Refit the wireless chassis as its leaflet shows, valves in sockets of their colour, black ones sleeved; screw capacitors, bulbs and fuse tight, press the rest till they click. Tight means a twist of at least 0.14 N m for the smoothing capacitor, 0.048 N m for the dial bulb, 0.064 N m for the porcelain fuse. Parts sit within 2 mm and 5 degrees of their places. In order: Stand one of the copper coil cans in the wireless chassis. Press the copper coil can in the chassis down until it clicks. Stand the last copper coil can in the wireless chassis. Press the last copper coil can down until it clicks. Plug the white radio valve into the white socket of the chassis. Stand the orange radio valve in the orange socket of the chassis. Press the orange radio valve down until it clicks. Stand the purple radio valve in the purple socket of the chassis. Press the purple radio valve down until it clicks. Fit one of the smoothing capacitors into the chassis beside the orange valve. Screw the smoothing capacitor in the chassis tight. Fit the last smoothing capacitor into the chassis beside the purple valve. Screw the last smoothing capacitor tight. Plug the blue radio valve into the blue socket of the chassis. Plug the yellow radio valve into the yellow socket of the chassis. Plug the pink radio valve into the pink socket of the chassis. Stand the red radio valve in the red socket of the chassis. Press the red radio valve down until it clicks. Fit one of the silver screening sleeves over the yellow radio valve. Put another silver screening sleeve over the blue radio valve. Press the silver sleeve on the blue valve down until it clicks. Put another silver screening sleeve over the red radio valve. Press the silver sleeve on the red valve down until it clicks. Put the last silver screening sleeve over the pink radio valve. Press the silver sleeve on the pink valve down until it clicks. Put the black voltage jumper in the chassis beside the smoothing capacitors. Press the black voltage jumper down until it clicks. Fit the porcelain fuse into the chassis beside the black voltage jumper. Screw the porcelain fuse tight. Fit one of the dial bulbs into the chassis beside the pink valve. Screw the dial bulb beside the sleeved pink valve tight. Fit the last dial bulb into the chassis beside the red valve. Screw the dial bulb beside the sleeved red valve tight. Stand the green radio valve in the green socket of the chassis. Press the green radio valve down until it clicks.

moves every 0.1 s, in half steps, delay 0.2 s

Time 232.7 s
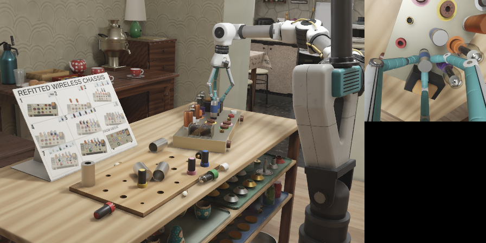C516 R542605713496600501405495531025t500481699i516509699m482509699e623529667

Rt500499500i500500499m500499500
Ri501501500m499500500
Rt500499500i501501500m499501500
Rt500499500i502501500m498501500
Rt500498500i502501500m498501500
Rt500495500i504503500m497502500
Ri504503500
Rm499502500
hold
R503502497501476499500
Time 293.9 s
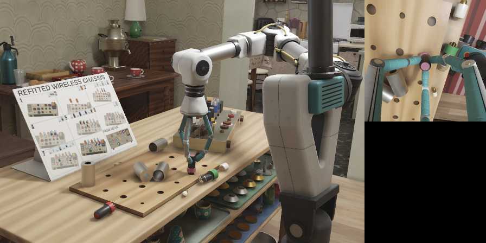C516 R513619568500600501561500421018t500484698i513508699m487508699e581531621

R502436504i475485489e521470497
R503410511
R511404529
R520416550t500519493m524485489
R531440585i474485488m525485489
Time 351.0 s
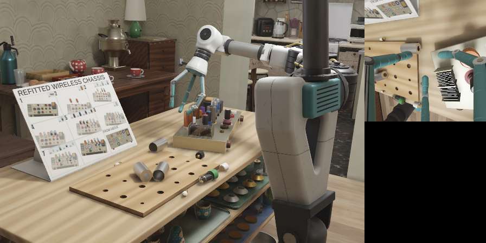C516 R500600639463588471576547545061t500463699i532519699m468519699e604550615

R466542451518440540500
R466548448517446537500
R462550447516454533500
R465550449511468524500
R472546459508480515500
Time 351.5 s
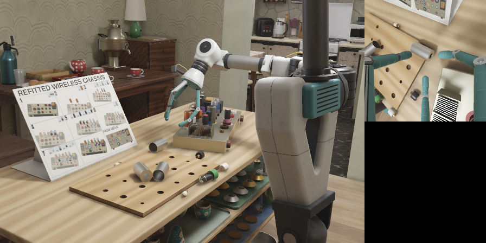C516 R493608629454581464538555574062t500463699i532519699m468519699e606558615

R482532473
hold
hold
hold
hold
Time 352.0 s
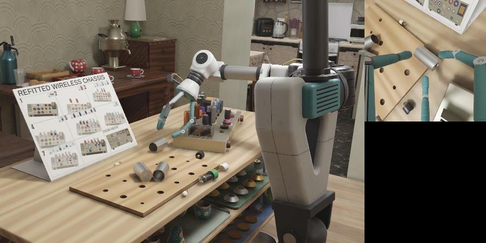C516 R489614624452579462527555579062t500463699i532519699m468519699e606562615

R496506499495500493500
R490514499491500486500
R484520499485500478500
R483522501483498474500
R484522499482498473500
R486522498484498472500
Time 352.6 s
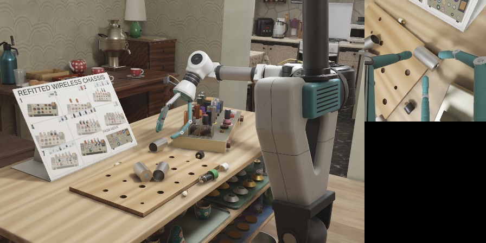C516 R487617624460580456533557575062t500463699i532519699m468519699e597562615

R487530494488500478500
R488536492494500486500
R491538489
R494534489500500497500
R497524492
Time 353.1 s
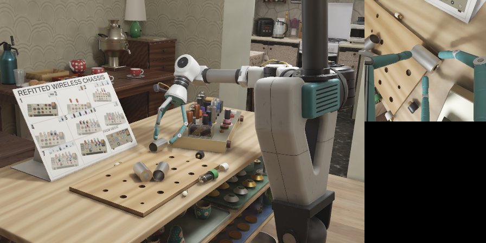C516 R485623623471581449540559571062t500463699i532519699m468519699e584564614

hold
hold
hold
Rt500505500i496497500m504497500
Rt500511500i491495500m509494500
Rt500512500i490494500m510494500
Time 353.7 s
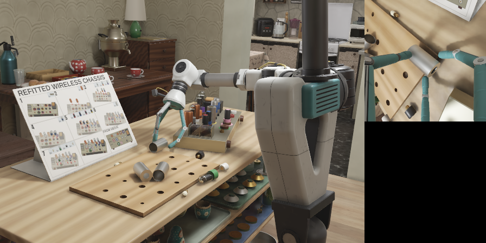C516 R485626623471581449540558571062t500463699i532519699m468519699e584565614

R500500497t500501500i500500501m501500500
Rt500502499i498499499m503498499
Rt500504498i496497498m505497498
Rt500509498i492495498m508495498
Rt500508499
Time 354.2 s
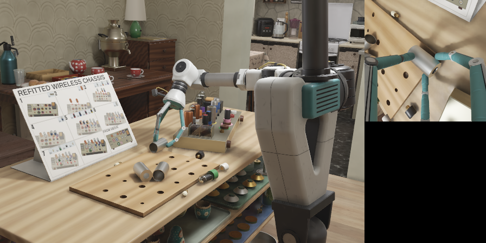C516 R485626623471581449540558570046t500469699i525514699m475514699e583565614

R500498497i493497499
R500494497t500506499
R500488497
R501482499
R503474500i491496498m510497498
R504466501t500503499i489496497m512497497
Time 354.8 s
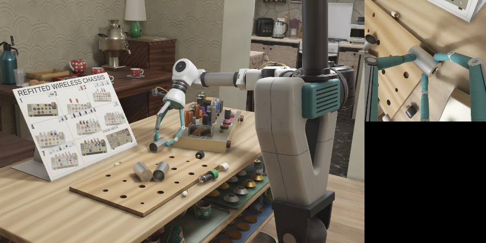C516 R485624623471581449540558570040t500474698i523513699m476512699e583564614

R504458501t500504499i490495497m511496497
R504454504t500505499i488495497m512495497
R504460504t500505499i486495496m513495496
R503474503t500505499i484495496m515495496
Rm516495496
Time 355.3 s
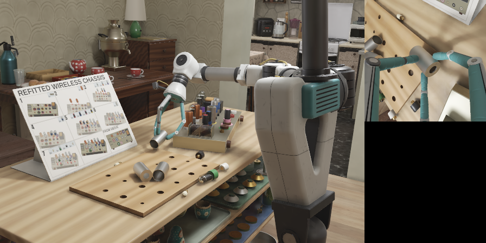C516 R485617624471581449540558571035t500479697i523510698m477510698e584561614

hold
hold
Rt500501500i486497497m514497497
R503496497t500499500i489499497m511499497
R504480501501500499500e494482500
R510460507504500496500e494470500
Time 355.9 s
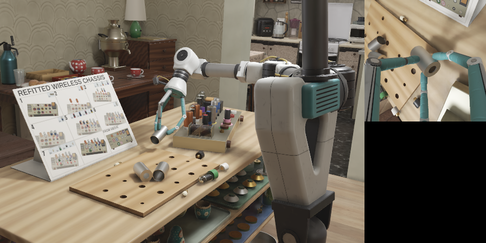C516 R486615624471581449540558571034t500481697i523510699m477510698e584560614

R521434516514502488500t500501500i487498497m513498497e496444502
R531416525523504480500t500503499i487495496m513495496
R538404532537506471500t500505499i485494496m515494496
R544402537545508462500
R549406541553508456500i485496496m515495496
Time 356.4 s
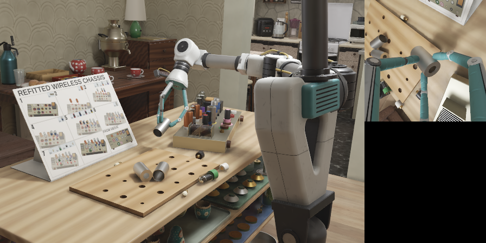C516 R489605628476587456545550574034t500480697i523510698m477510698e584550614

R555414550557510455500
R562428556559510456500
R568444562560510457500
R574466567562510459500t500503499i484496496m516496496
R577486570562510459500
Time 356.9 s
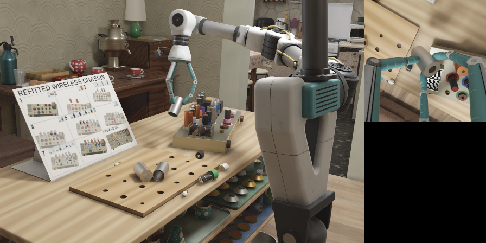C516 R502588640502600492558506581033t500481697i523510698m477510698e582531612

R576504571562510461500
R574516570559508464500
R571528567551506471500
R567534563540504477500e518496500
R556536551528504484500
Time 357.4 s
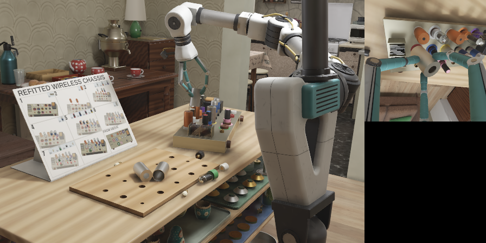C516 R519586658529591531558458569033t500481697i523510698m477510698e584525611

R542534538m516497496
R525522520
R513512506
Ri484497496m516496496
hold
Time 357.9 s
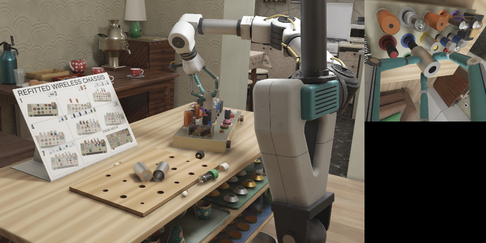C516 R529592668537582544555443561033t500481697i523510698m477510698e588526611

hold
R500500497
R500504497e493494499
R500510500501500501500
R500518500
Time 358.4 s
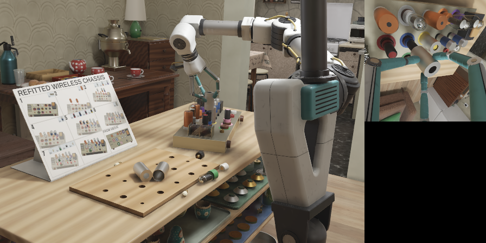C516 R529593668537582544555443561033t500481697i523510698m477510698e588526611

R501528499i483497496
R500534500m517497496
R500536500
R500536497
R501538496
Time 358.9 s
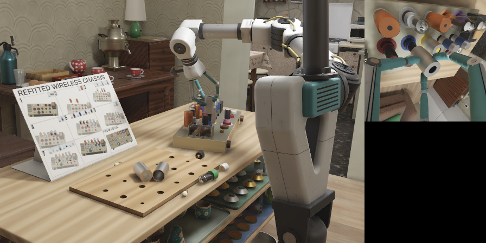C516 R529598669537582544555443560033t500481697i523511698m477511698e588527612

R501538496
R501536499
R500536497
R500536497
R500532497
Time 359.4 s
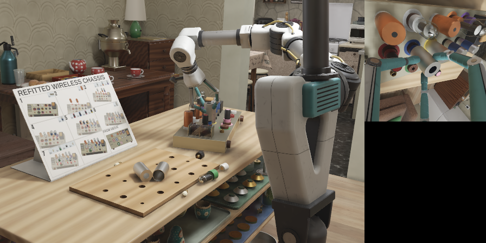C516 R529605669537582544555443560033t500481697i523511698m477511698e587530612

R500526497
R501520496
hold
Rt500502500
R501500499i483497495
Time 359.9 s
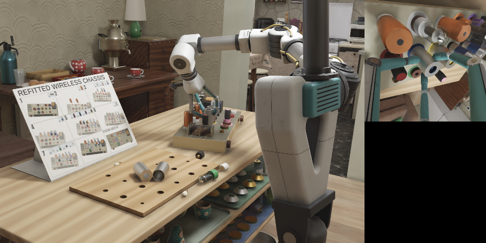C516 R529610669537582544555443560033t500481696i523511699m477511698e587533613

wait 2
Rm518496495
Ri487498497m513497497
Rt500501500i496499499m505499499
Rt500499500i501500500m499500500
Rt500498500i501501500m499501500
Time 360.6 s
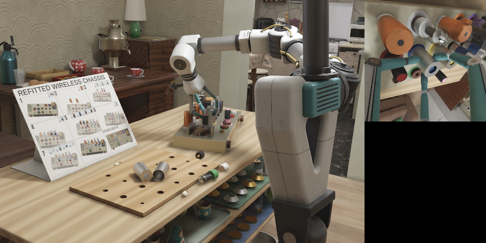C516 R529610669537582544556443560034t500481697i523511698m477511698e587533613

Rt500498500i501501500m498501500
Rt500497500i502502500m498501500
Rt500492501i505504500m496503500
Rt500490501i505504500m496504500
Rt500491502i503503501m498504501
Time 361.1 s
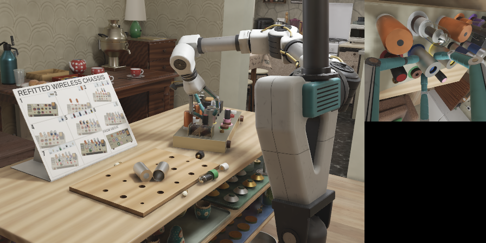C516 R529610669537582544556443560040t500478697i526512699m474512699e587533613

Rt500495502i500502501m499502501
R500500497499500501500t500497501
R501498499492500506500i500501500
R504494501485500513500
R510490507473500524500
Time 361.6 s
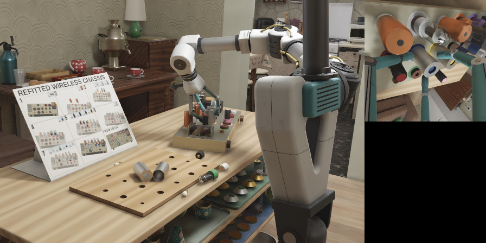C516 R529610669536582544556443560054t500467699i529517700m470517700e587533613

R512486511462500533500t500502500i497499500m503499500
R516486515455500538500t500504500i494497499m506497499
R516486515454500539500t500513497i483490495m517491495
R513488512459498536500t500501500i499499500m501499500
R510490509465498530500t500498501
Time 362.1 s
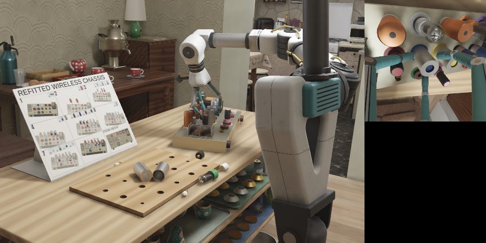C516 R530609670520595524564469570047t500469699i525515699m475515699e597536614

R507492507473500524500t500495502i505504502m494504502
R506496505478500518500m498502501
R506498503486500512500
Rt500503500i498499500m503499500
R503500497497500503500t500506500i496498500m505497500
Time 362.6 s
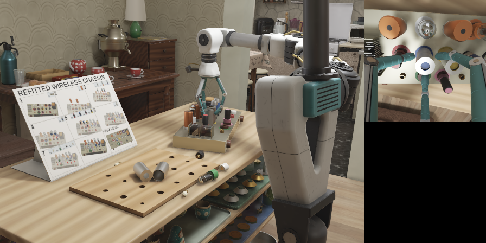C516 R530608671502600502567497574048t500470700i526515699m474515700e601539615

hold
Rt500504500i496498500m504498500
Rt500508498i490494498m510494497
Rt500515495i483490494m518489493
Rt500513496i485491495m516490494
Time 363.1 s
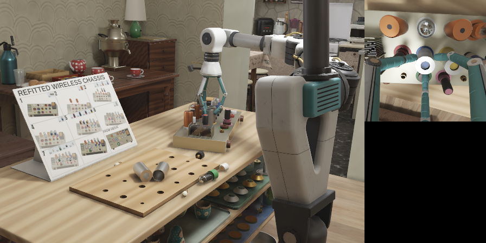C516 R531608671500600500567501574037t500475700i522513699m478513700e602540615

R498508496t500519494i476486491m524486491
R498516496t500522492i472484488m529483488
R498522496t500523492i471483487m530482487
R500528497t500525491i467481485m534480485
R501528499t500528489i464479483m538478482
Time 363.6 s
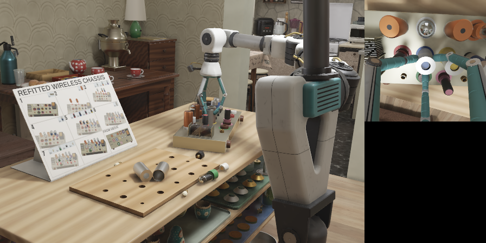C516 R530609670499600500567501574032t500479698i520512698m480512699e601540615

Rt500530489i462478482m540477481
Rt500530489
hold
hold
R503512500
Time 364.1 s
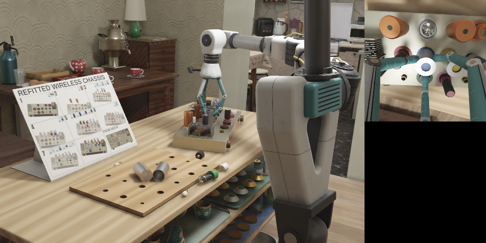C516 R530609670499600500567501574031t500480697i520511698m480511699e601541615

R503504500
R503496500
R503492500
R503490500
hold
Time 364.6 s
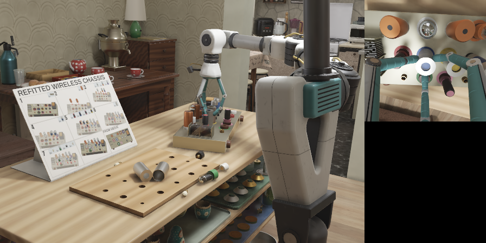C516 R530609670500600500567501574031t500479697i520511698m480511699e601541615

hold
hold
R501496499t500526491i468482486m534482485
R501500499t500518495i477487492m525487491
R501502499t500506499i492496498m509495498
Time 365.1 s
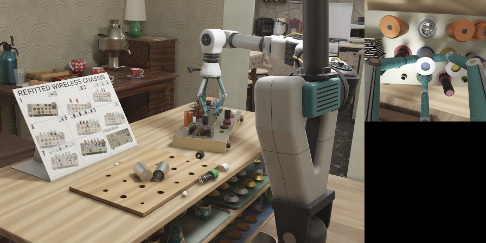C516 R530609670500600499567501575032t500479698i520511698m480511699e602540615

Rt500499500i501500500m499500500
Ri501500500
Rt500499500i501501500m499501500
Rt500499500i501501500m499501500
Rt500496500i504503500m496503500
Rt500494500m496503500
Ri504503501m497503500
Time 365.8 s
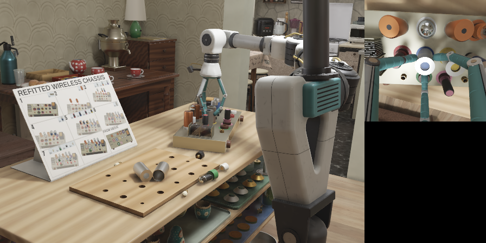C516 R531609670500600500567500574038t500475699i522512699m477512699e602541615

Rt500498501
R500496497
R500482497t500500501
R500466494
R495460482
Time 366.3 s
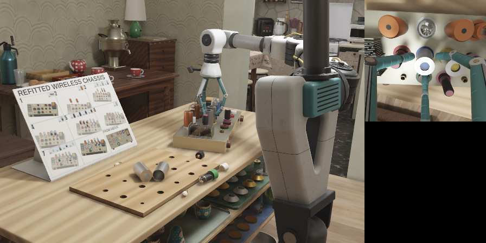C516 R531609671500600500567500574048t500469699i527515700m473515699e602540615

R488462462t500499500
R475474432497498500500e504484498
R464484403493494502500t500498500i502501500m499501500e506488500
R451494375485486502500t500499500e501494499
R446502357478478504500t500498500m498501500
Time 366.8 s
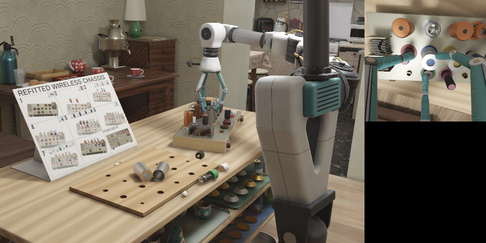C516 R528602664499600499566501575049t500468700i527515700m473515699e603537614

R443508349472474507500i501501500
R441510344468470509500t500498500i502501500m498501500
R441510344468470512500
R440512343467470513500t500498500i502501500m498501500
R440514343467470513500e476526503
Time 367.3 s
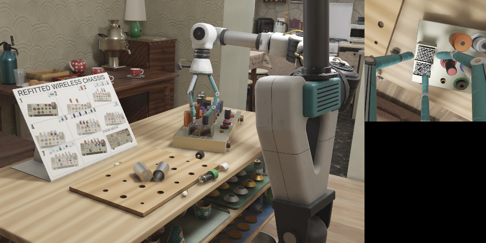C516 R517603635497599483554516583055t500466700i529517700m471517699e602540615

R440516343467470516500t500498500i502501500m498501500e473528503
R441520344467470516500e472528501
R441524344467472519500t500498500i502501500m498501500
R441528347467472519500
R441530350470476519500i501501500
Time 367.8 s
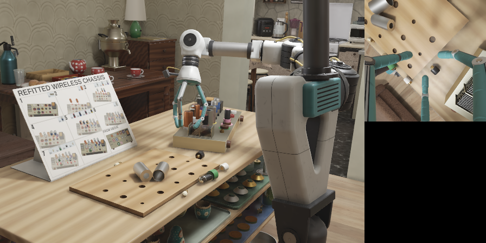C516 R504605602494592461533539586060t500463700i532518700m469518699e596545615

R448532361477480517500
R454532375484486512500
R465530401489492509500e470522497
R475528429
R487520458
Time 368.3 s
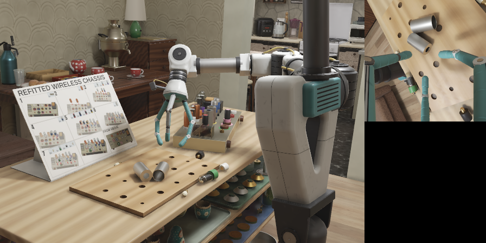C516 R493611573491583445515555582062t500462700i533519700m468518699e588554615

R493512478
hold
hold
hold
hold
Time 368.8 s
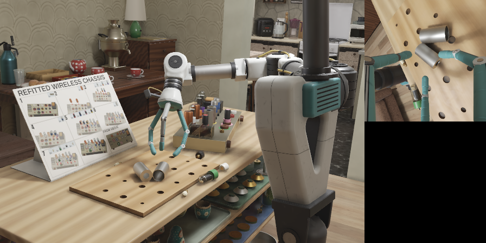C516 R490614566490582443513557581062t500462700i533519700m468518699e586554615

R500512497497500500500t500503500i497498500m503499500
R498524496492500500500t500507499i492495499m508495499
R498536493487500502500t500501500i499499500m501499500
R497542492485500502500t500506499i493496499m507496499
R498544487t500499501i502502501m497502501
R496544486t500499500
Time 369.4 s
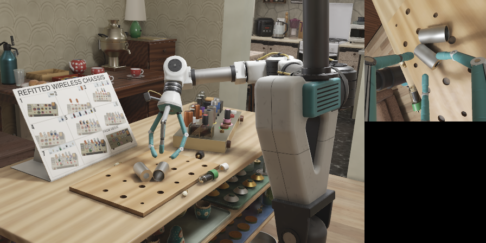C516 R490617566490579440513561578053t500466699i528516699m472516699e587559614

R498538485m496502501
R498532487
R500522492
R500512494
hold
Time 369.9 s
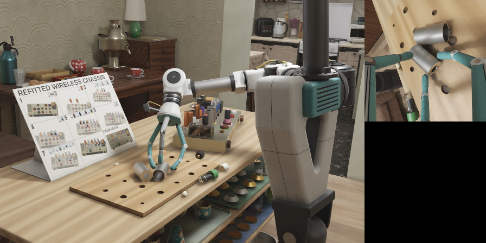C516 R490625563490577437513564576055t500466699i529517700m470517700e586563614

hold
Rt500502500i497498499m503499499
Rt500508500i495497499m508496499
Rt500511500m509495500
Rt500505500i496497500m503498500
Rt500499500i501500500m499501500
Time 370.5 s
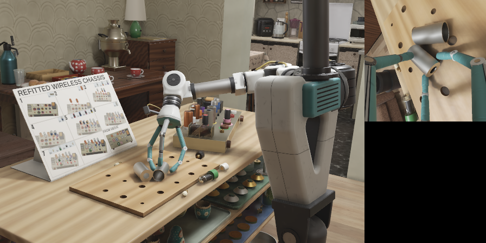C516 R489625563490577437513564576046t500471699i526515699m475515699e586563614

Rt500505499i494496499m506496498
Rt500511497i488493497m514492496
Rt500515496i482490495m518490495
hold
Rt500511497
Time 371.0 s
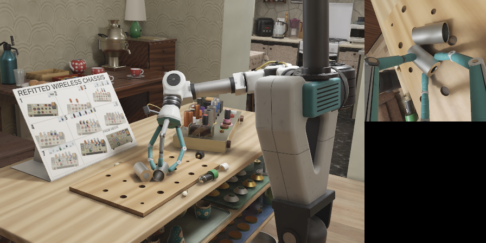C516 R489625563490577437513564576040t500475699i524513699m477513699e586563614

R500502497i482492495m517492495
R500498497
R500492497t500510498i482493495m518492495
R501484499
R501480499
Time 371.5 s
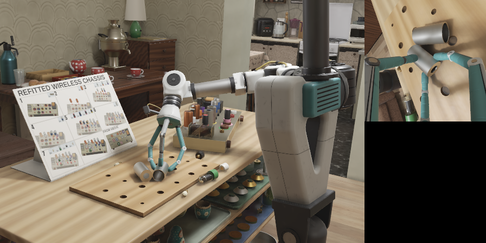C516 R489625563490577436513564575037t500477698i523512699m477512699e586563614

R501470501t500504499i484495495m517495495
R500462503t500500501i486497496m515498496
R500456506i485498496
R502456507m516499496
R503468506i484498496
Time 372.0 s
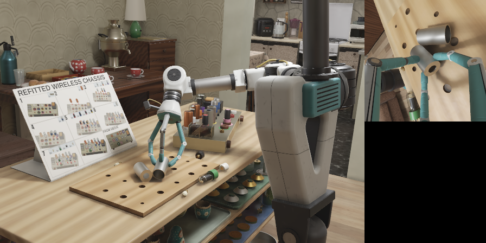C516 R490620564490577437513564576035t500480698i524512699m478511699e586561614

hold
Rt500499500
Ri483498496m517498496
hold
Rt500499500
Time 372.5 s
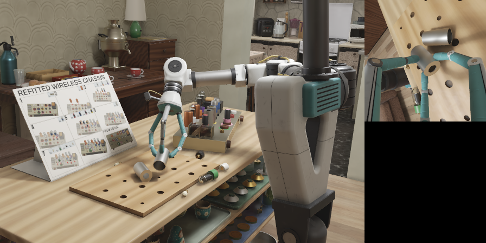C516 R490615565490577437513564576035t500479698i524512699m478511699e587559614

R502492504499502499500t500504499i489495497m511495497e504488501
R508478515500504497500
R516464533500514492500
R525456553499526483500t500502499i488497497m512496497
R530456562497540473500
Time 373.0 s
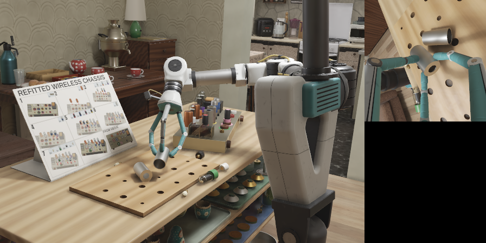C516 R490613566489577437514564575035t500480698i524511699m477510699e588557615

R530460565495552466500m513497497
R529468561495558461500
R527474557495562461500
R525476553494562459500
R525480550492564461500e535472500
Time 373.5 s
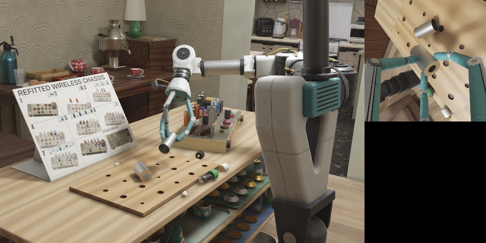C516 R496605579486578439549560564035t500480698i524511699m477511699e596552615

R525480547492564461500m513498497
R525484547492564461500i487498497
R524484548491564462500i486497496m514497496
R524484548491566462500
R524486548488566462500i487498497
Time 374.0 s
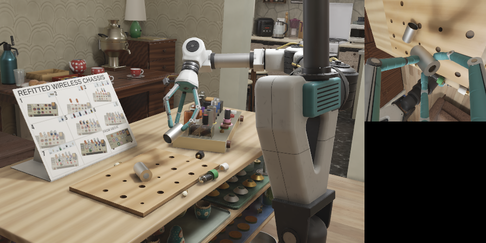C516 R500600590481579442585543530035t500480698i524512699m478511699e603547615

R524486548488566462500i486498496
R524486548487566464500t500504499i484497496m516496495
R524488548487564464500t500502499i486497496m514497496e525482496
R525488550485566465500t500501500i487497497m514498497e525480496
R524488551485566465500
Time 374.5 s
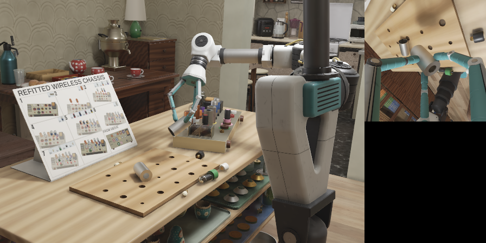C516 R505598601475580445597519484034t500481697i524512699m478511699e609544614

R524490551485566465500m514498496
R525492550484566467500t500502499i485497496m516497495
R525492550484566467500t500501500m515497496
R525492550481566467500i486498497m514498497
R525492550481566467500m514498496
